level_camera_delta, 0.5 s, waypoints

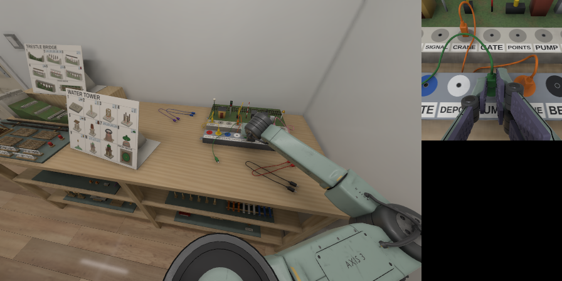R 187 459 547, 11 71 69, 99 0 -17, 11. Base. Camera 532, 0 68 73, 100 0 0

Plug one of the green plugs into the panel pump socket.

R500519501475500504489 B500500500
